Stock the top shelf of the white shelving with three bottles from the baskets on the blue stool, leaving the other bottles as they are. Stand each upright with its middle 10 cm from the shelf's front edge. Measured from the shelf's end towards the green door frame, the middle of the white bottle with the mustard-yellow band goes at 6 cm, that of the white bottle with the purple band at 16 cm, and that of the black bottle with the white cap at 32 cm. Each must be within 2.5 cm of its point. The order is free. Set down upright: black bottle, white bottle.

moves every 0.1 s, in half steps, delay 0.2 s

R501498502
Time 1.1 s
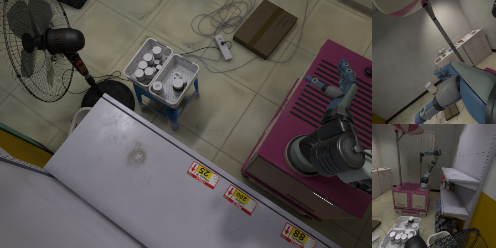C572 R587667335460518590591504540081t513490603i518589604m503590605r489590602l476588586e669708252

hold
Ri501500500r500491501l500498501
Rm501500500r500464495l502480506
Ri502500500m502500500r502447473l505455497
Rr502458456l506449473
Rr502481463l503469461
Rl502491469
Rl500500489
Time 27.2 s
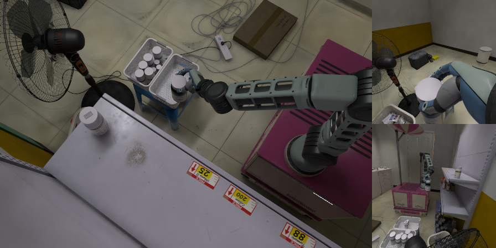C572 R494753372428569505507500600050t513507605i519570605m505569605r491536547l482535542e619680324

R512406440500488500500
R511406440501486502500e547500479
R510404439501486502500
R508402439500486500500
R504404437498484501500
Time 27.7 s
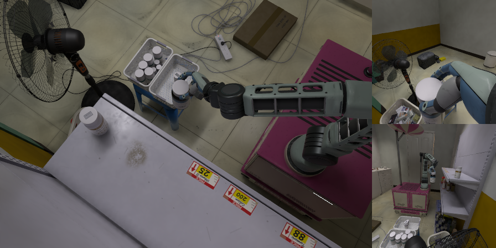C572 R497727354427568497496500600050t513507605i519570605m505569605r491536547l482535542e634679318

R503408437498484501500
R500408432500484500500
R497412429500484500500
R492418424500484500500
R488424420500484500500
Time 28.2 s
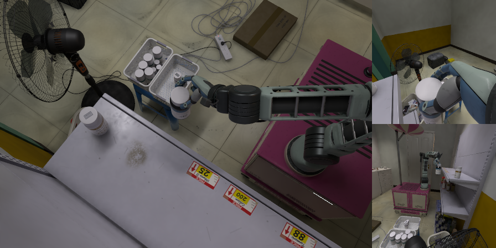C572 R497703336429569487482500598050t513507605i519570605m505569605r491536547l482535542e641679317

R482434412500484500500
R481442408501484502500
R477454401499484503500
R476466399498484501500
R474490398500484500500
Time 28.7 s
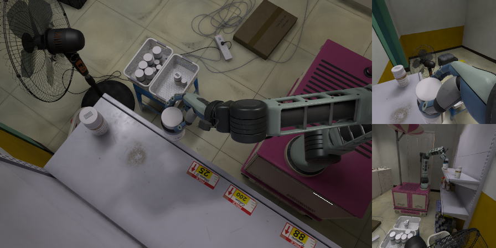C572 R492685312431569477468500595050t513507605i519570605m505569605r491536547l482535542e636679318

R477512405500484500500
R483536429498486501500
R491554456498488501500t501526496r500501500
R497556479501490502500
R502548495501494502500
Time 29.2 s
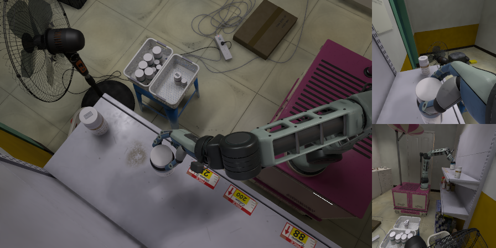C572 R486689289435569467455501589050t513507605i519570605m505569605r491536547l482535542e626679317

R503534503
R503524503
R503514501
R503508501
R503504501
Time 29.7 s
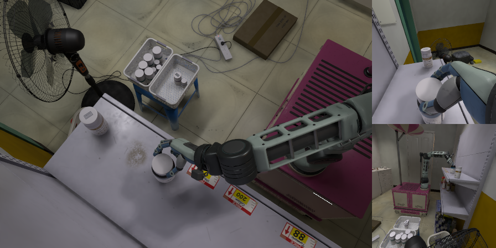C572 R485700287436568465452500588050t513507605i519570605m505569605r491536547l482535542e627679317

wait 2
R503502501t501520497i499490499m499491498
Rt500507500i500497500m500497500
Rt500499500i500501500m500501500
R503500501t500498500i500502500m500502500
Rt499497500i499503500m500503500
Rt499496500i499504500m500504500
Rt499493500i500510500m500510500r500499504l500499501
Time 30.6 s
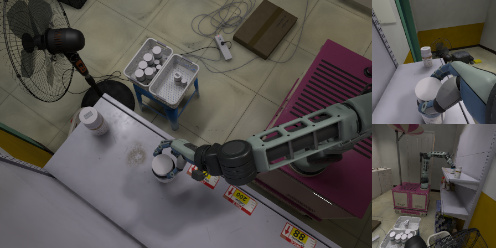C572 R485701287436568465452500588054t514505605i520572605m506571605r491536547l482535542e627679317

Ri500508500m500508500r500499503l500499504
Rt500497500i500504500r500498505
Rr500500503l501499505
Rr500501503
R503496503r500500502l501500503
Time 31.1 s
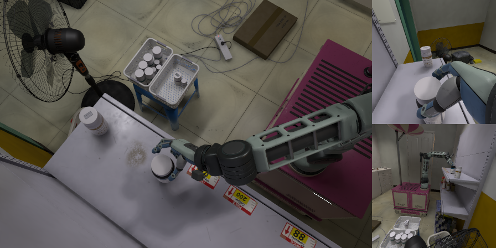C572 R485701287436568465452500588071t513497605i520581605m506581605r492535551l482534546e627679317

hold
Rl500500501
Rr500499501
hold
R509488505
R520472511r500500501
R535460528e535500495
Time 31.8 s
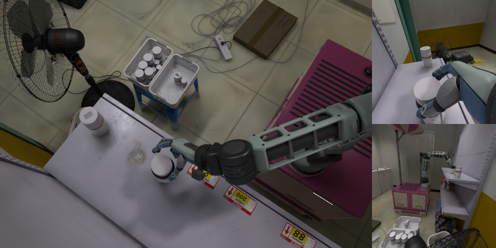C572 R486701287436568465452500588071t513497605i520581605m506581605r492534555l482533550e628679317

R546460549501504497500
R551482569501508497500
R545514585501512497500
R535544592501516497500
R524562588500516500500
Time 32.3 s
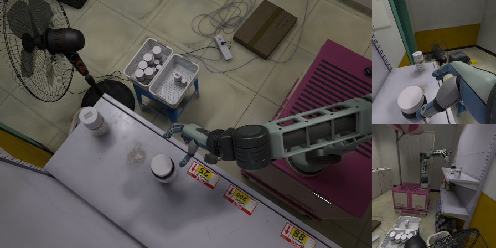C572 R495694297436569467454500589071t513497605i520581605m506581605r492534555l482533550e638679317

R517572582500516500500t500504500i500495500m500495500e524502489
R514576579501516497500
R512580580501518497500i500495500m500495500
R510580577500516500500t500503500i500497500
R508582576500516500500t500501500i500499500
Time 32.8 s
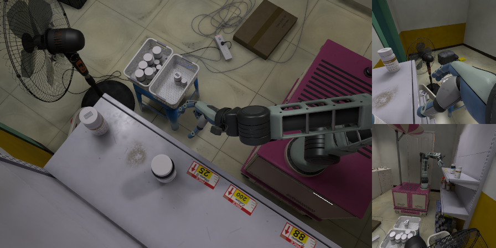C572 R501711320433570477468500595064t513500605i520577605m506577605r492534556l482533550e646680315

R505582575501516497500t500509500i500496500m500495499r500500499l500500499
R505584575501516497500t500501500i500499500m500499500r500499500l501500500
R504582573500516500500t500510500i500494500m500495500r500500499l500500499
R502582574500516500500t500498500i500501500m500502501r500500501l500500501
R502582574502514499500m500502500
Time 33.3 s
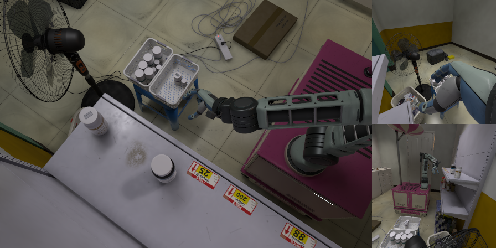C572 R502734341431571487482500598054t513506605i520573605m506572605r492534555l482533550e643679315

R502582574502514499500
R500582574500514500500
R500582574499514498500
R501582576499514498500
R500582574500514500500
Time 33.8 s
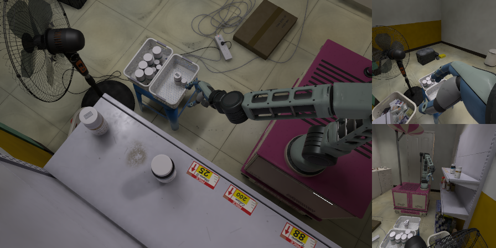C572 R502757361430571497496500600056t513505605i520574605m506574605r492534556l482533550e630679319

R499584577500514500500
R500580572500512500500e428514550
R500580574500510500500
R501582576500510500500
R499582571500510500500
